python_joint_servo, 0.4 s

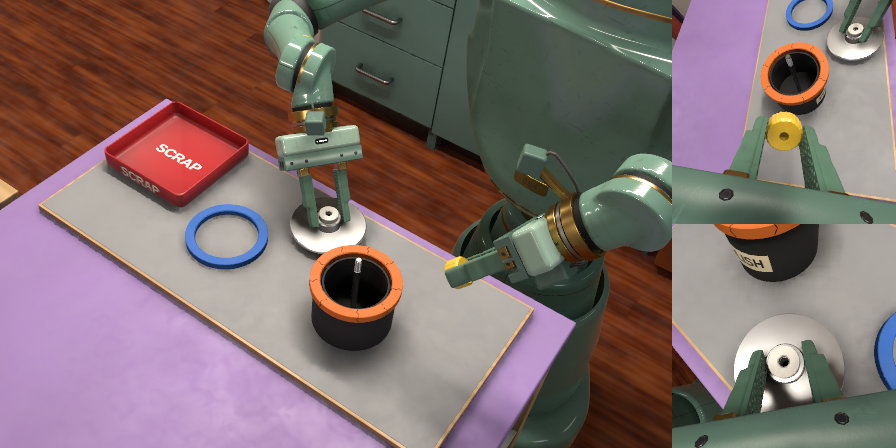R joints 36 50 -32 127 -138 83 -31, 461 -157 44, 34 56 -76, 85 -52 0, 35. L joints 123 49 -111 115 114 -43 157, 520 92 183, 32 -61 -72, -92 -2 -39, 32. Torso joints 275. Base. Camera 1065 325 847, -54 -42 -73, -66 75 6
right.servo_j([0.634, 0.873, -0.558, 2.211, -2.408, 1.456, -0.546])
right.gripper.move(0.035)
left.servo_j([2.155, 0.851, -1.940, 2.003, 1.992, -0.756, 2.735])
left.gripper.move(0.032)
torso.move(0.275)
base.move(0.000, 0.000, 0.000)

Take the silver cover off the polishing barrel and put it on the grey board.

right.servo_j([0.611, 0.872, -0.562, 2.203, -2.415, 1.431, -0.549])
right.gripper.move(0.000)
left.gripper.move(0.022)
